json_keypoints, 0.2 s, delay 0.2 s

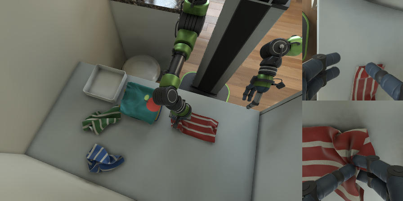R 470 -108 52, -1 5 -100, 12 -99 -5, 0, tips 0 -4 140, 12 8 145, -12 8 144. L 291 150 127, 42 6 -91, 89 14 42, 36, tips 0 27 146, 12 -26 146, -12 -26 147. Base. Camera 709 -109 831, -32 -20 -93, -43 90 -5
{"right": {"points": [470.5, -114.2, 171.7, 468.5, -98.4, 52.3, 470.9, -118.3, 51.3], "thumb": [0.0, -4.4, 140.1], "index": [11.5, 7.9, 144.6], "middle": [-11.5, 8.1, 144.4]}, "left": {"points": [241.1, 142.8, 235.3, 316.4, 154.3, 138.4, 266.4, 146.3, 114.7], "thumb": [0.0, 27.2, 145.6], "index": [11.5, -25.7, 146.5], "middle": [-11.5, -25.8, 146.8]}, "base": [0.0, 0.0, 0.000]}

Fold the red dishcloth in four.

{"right": {"points": [473.3, -144.6, 149.8, 470.1, -114.3, 33.3, 472.5, -133.8, 29.9], "thumb": [0.0, 12.5, 130.6], "index": [11.5, -9.5, 136.2], "middle": [-11.5, -8.9, 136.1]}, "left": {"points": [241.2, 142.7, 235.2, 316.5, 154.2, 138.4, 266.4, 146.2, 114.7], "thumb": [0.0, 27.3, 145.5], "index": [11.5, -25.8, 146.4], "middle": [-11.5, -25.9, 146.7]}, "base": [0.2, 0.0, 0.000]}
